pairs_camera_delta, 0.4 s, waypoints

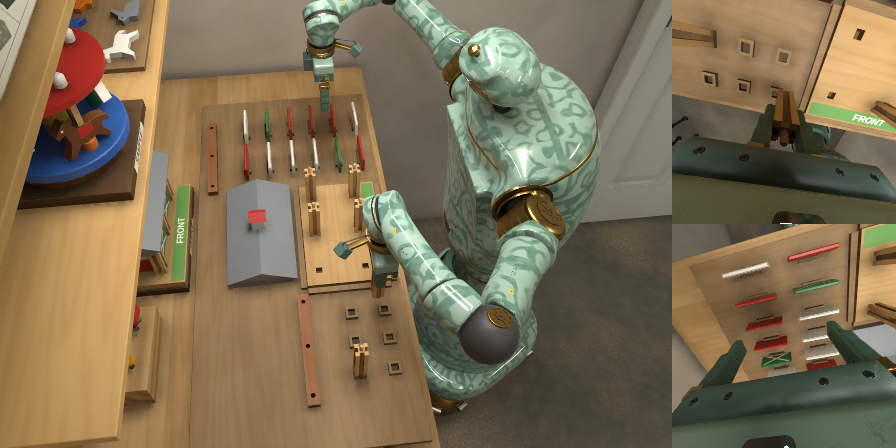R -35 -343 1507, 0 60 80, 11 79 -60, 110. L 92 109 1236, 1 61 79, -11 -78 61, 25. Base. Camera 1193, 0 -60 -80

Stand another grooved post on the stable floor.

R: position x=+0 y=+0 z=+0 rotation rx=-0.1 ry=+0.0 rz=+0.0 | L: position x=-18 y=-65 z=+53 rotation rx=+0.5 ry=-0.1 rz=+0.1 grip=-10 | base forward=+0 left=+0 turn_left=+0.0
